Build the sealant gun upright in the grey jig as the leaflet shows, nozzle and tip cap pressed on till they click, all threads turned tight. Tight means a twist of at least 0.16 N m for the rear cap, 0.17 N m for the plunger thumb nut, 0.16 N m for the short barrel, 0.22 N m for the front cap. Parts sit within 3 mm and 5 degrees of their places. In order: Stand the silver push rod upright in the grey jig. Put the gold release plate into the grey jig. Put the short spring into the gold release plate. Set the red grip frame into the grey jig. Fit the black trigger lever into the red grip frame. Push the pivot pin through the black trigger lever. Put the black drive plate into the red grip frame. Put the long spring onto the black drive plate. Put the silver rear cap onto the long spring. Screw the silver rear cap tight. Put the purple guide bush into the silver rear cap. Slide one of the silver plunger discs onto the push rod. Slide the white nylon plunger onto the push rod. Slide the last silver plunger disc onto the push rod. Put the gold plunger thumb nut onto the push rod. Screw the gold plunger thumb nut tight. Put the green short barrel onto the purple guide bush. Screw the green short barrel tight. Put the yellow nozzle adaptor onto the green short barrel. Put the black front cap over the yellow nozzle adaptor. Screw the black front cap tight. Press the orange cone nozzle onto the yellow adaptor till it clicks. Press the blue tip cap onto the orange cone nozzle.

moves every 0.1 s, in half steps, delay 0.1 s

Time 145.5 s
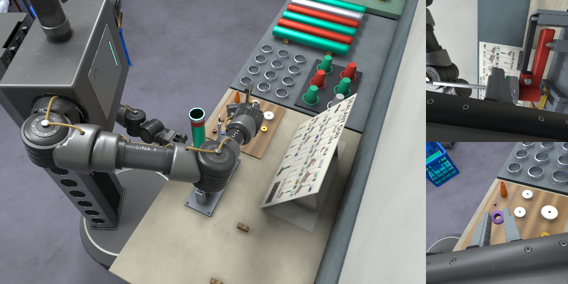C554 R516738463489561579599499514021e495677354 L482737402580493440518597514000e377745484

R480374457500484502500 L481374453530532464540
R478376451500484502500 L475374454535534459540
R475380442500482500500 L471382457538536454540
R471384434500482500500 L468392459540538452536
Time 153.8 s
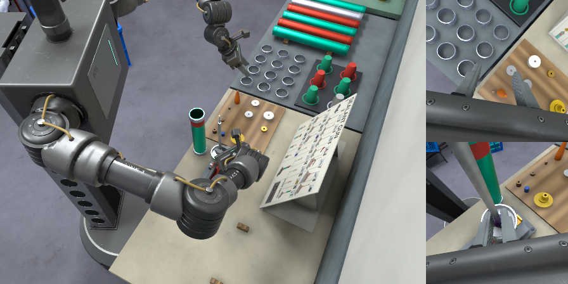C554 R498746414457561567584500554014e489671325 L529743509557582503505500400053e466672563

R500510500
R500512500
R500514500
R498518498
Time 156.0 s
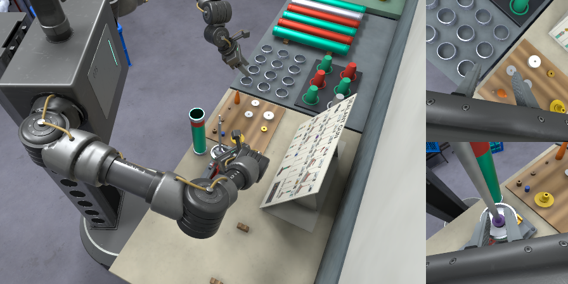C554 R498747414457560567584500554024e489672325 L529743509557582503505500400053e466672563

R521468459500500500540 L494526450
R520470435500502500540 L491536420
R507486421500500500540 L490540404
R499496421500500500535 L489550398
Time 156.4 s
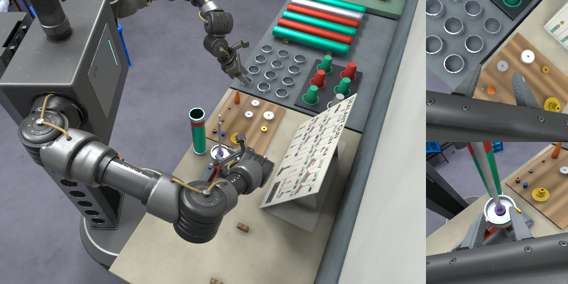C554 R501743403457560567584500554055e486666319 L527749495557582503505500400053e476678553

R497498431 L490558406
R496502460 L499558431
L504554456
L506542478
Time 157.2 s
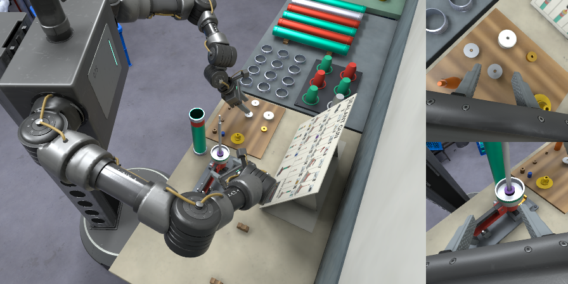C554 R501743394457560567584500554076e484665314 L527764479557582503505500400053e482690538

hold
L500500502
hold
hold
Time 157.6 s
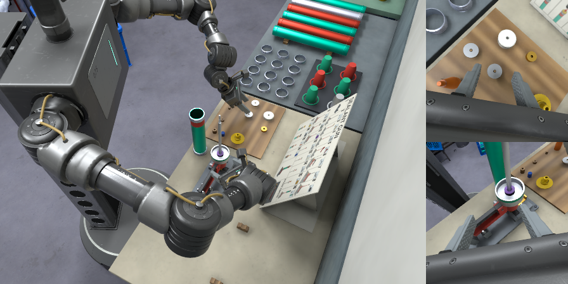C554 R501743394457560567584500554076e484665314 L528764479557582503505500400053e482690538

L510526498498502500500
L518552501e487516507
L521560504
L517550503500500498500
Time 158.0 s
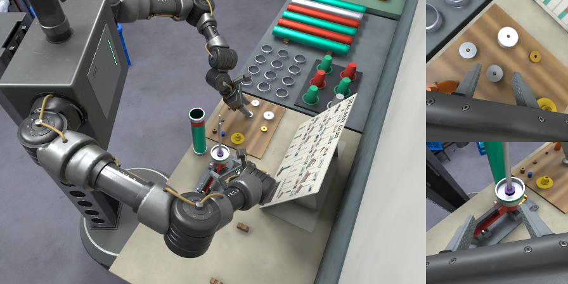C554 R501743394457560567584500554076e484664314 L530771479557582502504500400053e481692539

L508530500
L502512500
hold
L500500500500500500474
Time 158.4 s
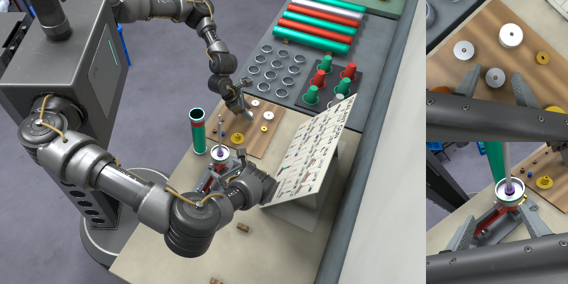C554 R501743394457560567584500554076e484664314 L532776479558582502504500400053e480694538

hold
hold
hold
hold
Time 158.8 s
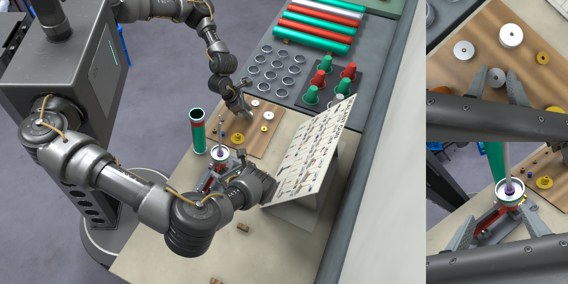C554 R501743394457560567584500554076e484664314 L532776479558582502504500400033e480694538

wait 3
L498472498500502500500
L497442494500506500500
L490412481500520500500
L483396467500534500500
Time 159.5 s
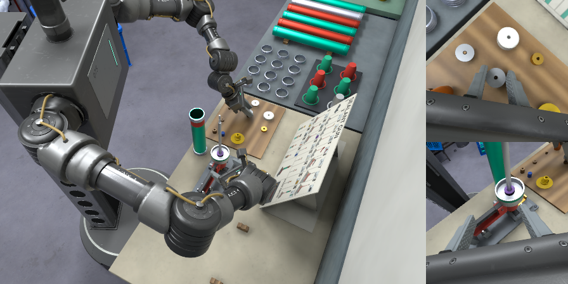C554 R501743394457560567584500554076e484664314 L531771478558582501502499400033e480692539

L474388452500544502500
L471388443500546502500e525428501
L465390435500546500500e527428491
L462394428500546500500e529428482
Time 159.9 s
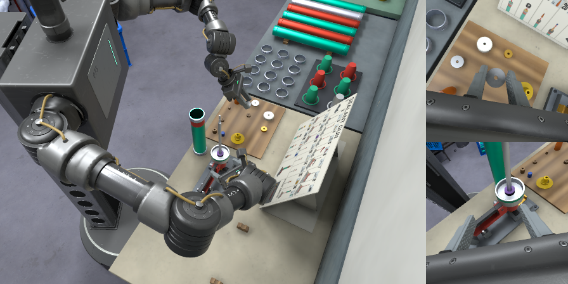C554 R501743394457560567584500554076e484664314 L527749470556582486476500403033e484680541

L457400423500546502500
L454402419500546502500
L451406416500546500500e531410461
L451410414500546500500
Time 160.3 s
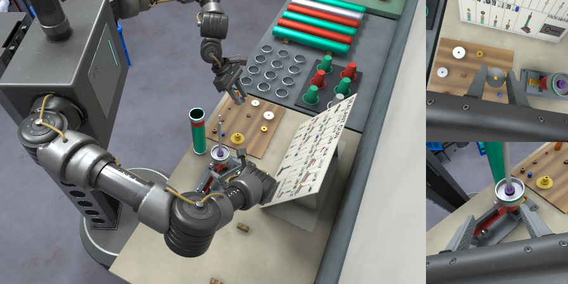C554 R501743394457560567584500554076e484664314 L519729455549582469447500415033e490666537

L448412412500548500500
L446416411500548502500
L444418409500548502500
L444420411500548500500
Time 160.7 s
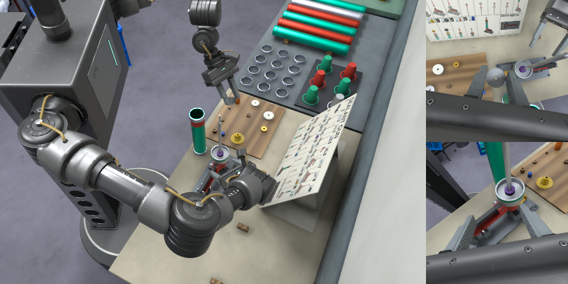C554 R501743394457560567584500554076e484665314 L509711437536582455422500437033e495651528

L450432422500544500500
L459444437500538500500
L473462456498526500500
L485478474498516500500
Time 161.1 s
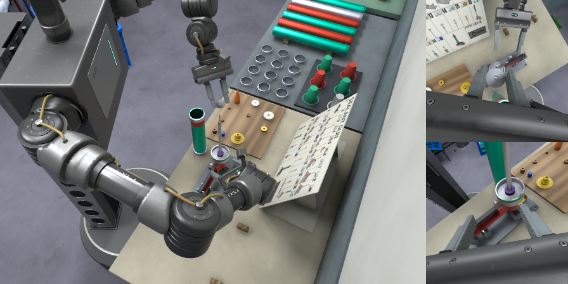C554 R501743394457560567584500554076e484664314 L499697421521582447407500463033e498642517

L494490489e499488494
hold
L498500500500500500500
hold
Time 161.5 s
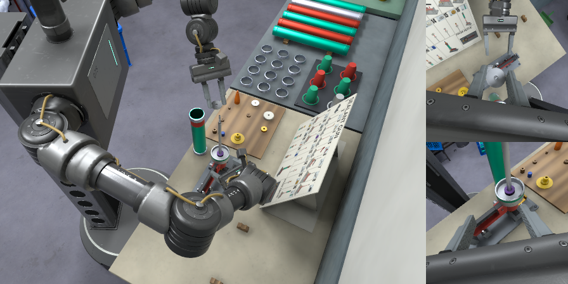C554 R501743394457560567584500554076e484665314 L497694418517582445405500470033e498639515

hold
L505502485
L510504469
L510506468
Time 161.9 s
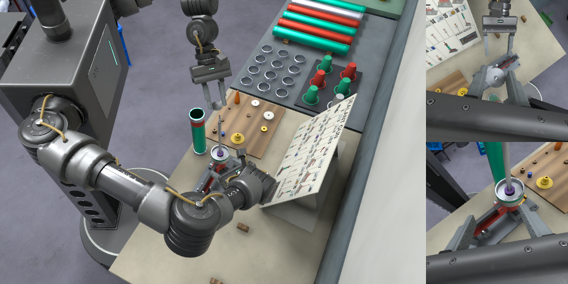C554 R501743394457560567584500554076e484665314 L498694416517582445405500470033e498639514

L509508474
L505510485
L502510491
L502514498
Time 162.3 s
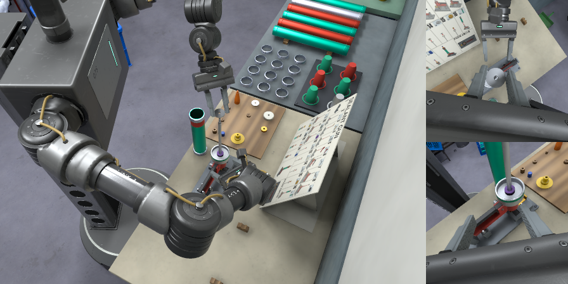C554 R501743394457560567584500554076e484665314 L499696411517582445405500470033e499641509

L500516500
L500514500
hold
hold
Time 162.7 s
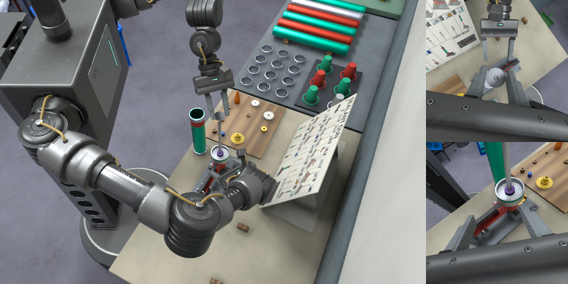C554 R501743394457560567584500554076e484665314 L499699411517582445405500470033e500643508

hold
L498514500
L498530500
L500538500
L500532500500500500510
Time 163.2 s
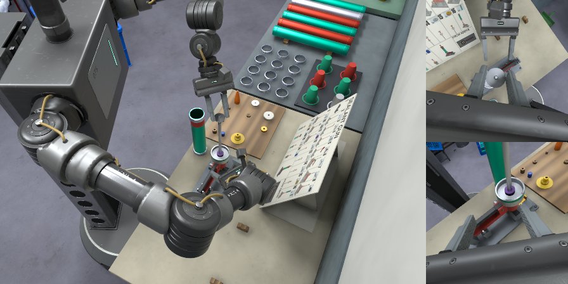C554 R501743394457560567584500554076e484665314 L499703411517582445405500470033e500647508

L500518500500500500508
hold
hold
hold
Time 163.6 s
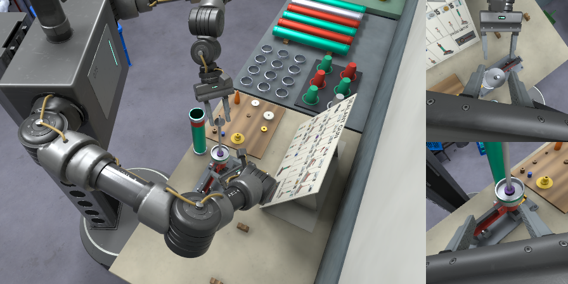C554 R501743394457560567584500554076e484665314 L499706411517582445405500470041e500649508

hold
L495478515
L492460532500498500500
R498498500 L497476547500488500500
L505512560500474500523
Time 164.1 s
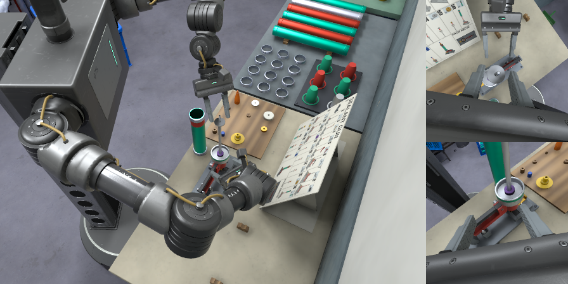C554 R501743394457560567584500554076e484665314 L499701415518582445405500469041e499645513

L521548579500458500500
L537568599500446500500
L549576605500444500500
L555580606500444500500e481544559
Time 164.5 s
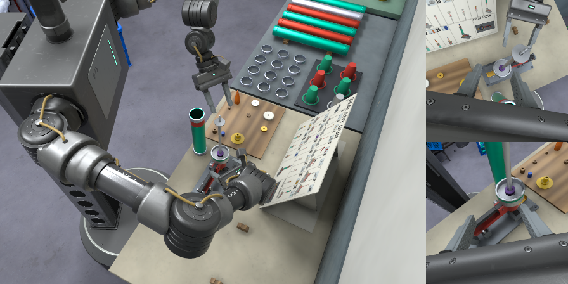C554 R501743394457560567584500554076e484665313 L502709429531582451416500446057e497649521

L560582598500448500500
L565584593502450500500
L570586586502452500500
L575588583502452500500
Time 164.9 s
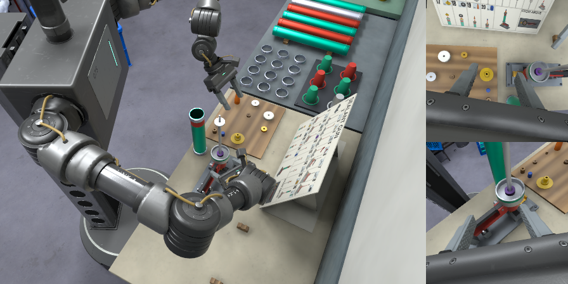C554 R501743394457560567584500554076e484665313 L514726449547582466442499419064e493660532

L578590577500454500500
L579592570500454500500
L581594562500454500500
L582596554500456500500e495552483
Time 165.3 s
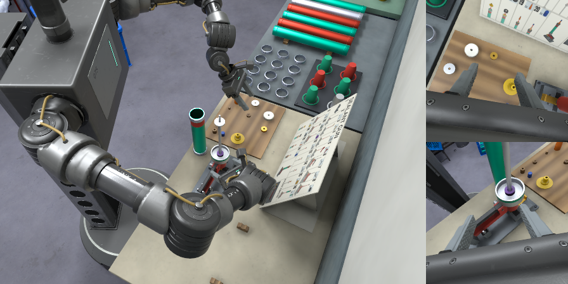C554 R501743394457560567584500554076e484665313 L529744465554582483471500404064e488673538

L575586539500462498500
L565574528502468498500
L544552516500478498500
L526528507500488498500
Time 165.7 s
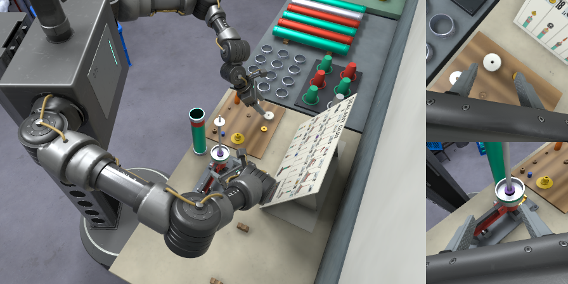C554 R501743394457560567584500554076e484664313 L544762475557582499499500400064e487683534

L512510500
L504502499500498500500
hold
hold
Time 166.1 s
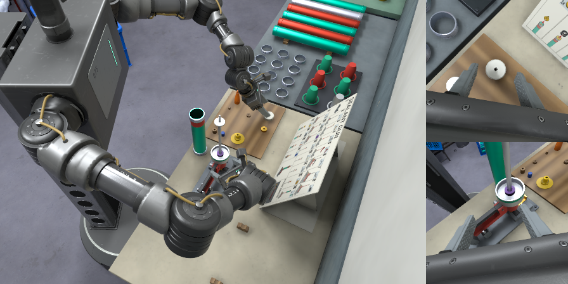C554 R501743394457560567584500554076e484664313 L547766476557582503504500400064e488685531

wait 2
L502498498
hold
L500498498
hold
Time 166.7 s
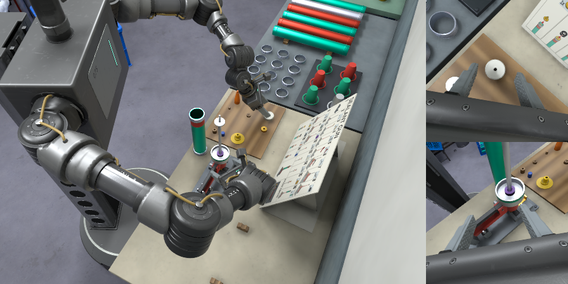C554 R501743394457560567584500554076e484664313 L548766476557582503504500400064e488685531

hold
L500500500
L502504500
L510526500
L518550501
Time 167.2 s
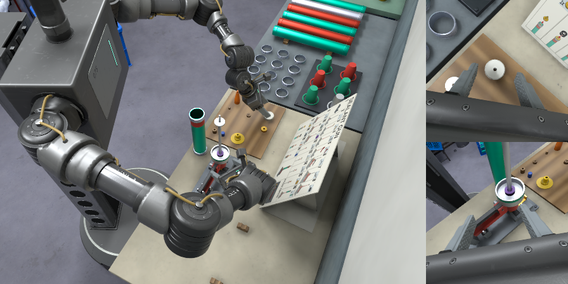C554 R501743394457560567584500554076e484664313 L548768476557582503505500400064e488686530

L519560502
L516552501
L510530500
hold
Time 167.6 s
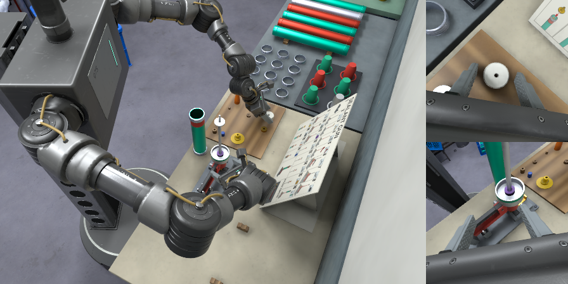C554 R501743394457560567584500554076e484664313 L552778476557582503505500400064e487691527

L500498500500500498500
L498498500500500498474
hold
L500500500
